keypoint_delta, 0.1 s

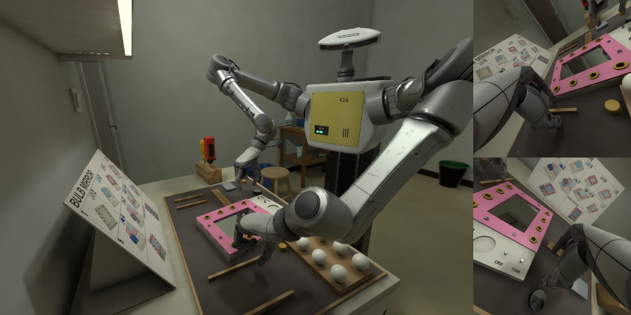R 27 352 773, 1 100 0, -87 1 -49, 32, tips 13 17 134, 16 84 135, 7 47 80, -11 43 71. L 17 377 432, -21 97 15, 79 26 -55, 27, tips 14 -21 134, 16 -81 135, 7 -47 81, -11 -43 71. Base. Camera 426, -1 29 96, 100 5 0

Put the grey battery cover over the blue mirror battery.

R467501542505499502496499500t500500500i500500500m500501499r500500500 L500500500t500500500i500499500m499500500r500500501 B500500500
